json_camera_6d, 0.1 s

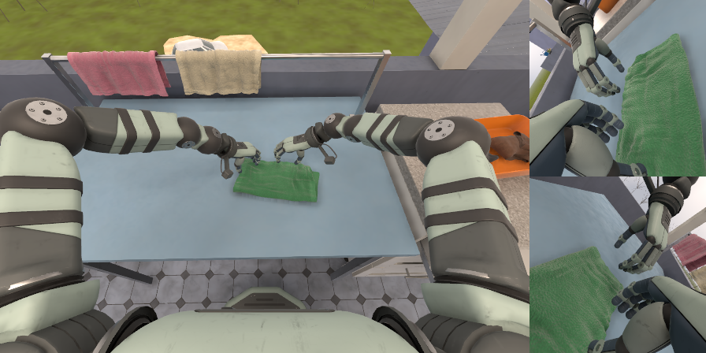R 78 -54 752, -15 52 84, -98 -16 -7, 48, tips 13 9 105, 18 70 105, 3 70 105, -10 71 102. L -55 -34 725, 0 53 85, -83 47 -30, 47, tips 13 -9 104, 18 -69 105, 3 -70 105, -10 -70 102. Base. Head 0 57. Camera 1475, 0 -54 -84
{"right": {"position": [0.078, -0.054, 0.752], "rotation": [-0.098, 0.836, -0.540, -0.985, -0.160, -0.070], "gripper": 0.048, "thumb": [0.013, 0.009, 0.105], "index": [0.018, 0.070, 0.105], "middle": [0.003, 0.070, 0.105], "ring": [-0.010, 0.071, 0.102]}, "left": {"position": [-0.055, -0.034, 0.725], "rotation": [0.558, 0.702, -0.444, -0.830, 0.473, -0.295], "gripper": 0.047, "thumb": [0.013, -0.009, 0.104], "index": [0.018, -0.069, 0.105], "middle": [0.003, -0.070, 0.105], "ring": [-0.010, -0.070, 0.102]}, "base": [0.000, 0.000, 0.000], "head": [0.000, 1.000]}

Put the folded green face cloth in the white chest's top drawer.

{"right": {"position": [0.068, -0.053, 0.751], "rotation": [-0.115, 0.837, -0.536, -0.988, -0.152, -0.025], "gripper": 0.048, "thumb": [0.013, 0.009, 0.104], "index": [0.018, 0.071, 0.105], "middle": [0.003, 0.070, 0.105], "ring": [-0.010, 0.071, 0.102]}, "left": {"position": [-0.041, -0.022, 0.718], "rotation": [0.429, 0.763, -0.484, -0.903, 0.364, -0.227], "gripper": 0.047, "thumb": [0.013, -0.009, 0.104], "index": [0.017, -0.070, 0.105], "middle": [0.003, -0.070, 0.105], "ring": [-0.010, -0.070, 0.102]}, "base": [0.000, 0.000, 0.000], "head": [-0.001, 1.000]}
